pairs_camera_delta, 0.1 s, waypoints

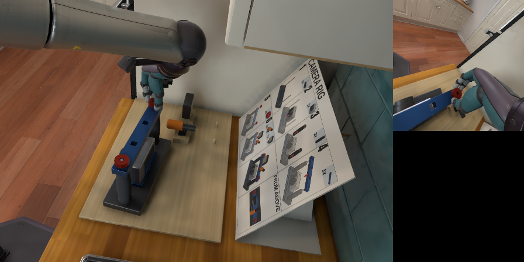R -104 -73 766, -10 73 67, -44 -64 63, 21, tips 14 27 124, 24 63 125, 6 64 125, -10 43 56, -22 42 51. Camera 643, 10 -73 -68

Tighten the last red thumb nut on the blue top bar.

position x=-1 y=+0 z=+0 rotation rx=-2.0 ry=+17.7 rz=+16.6 grip=-14 thumb thumb_x=+2 thumb_y=+19 thumb_z=-5 index index_x=-2 index_y=-7 index_z=-2 middle middle_x=+0 middle_y=-8 middle_z=-2 ring ring_x=+0 ring_y=+1 ring_z=+0 little little_x=+1 little_y=-1 little_z=+1
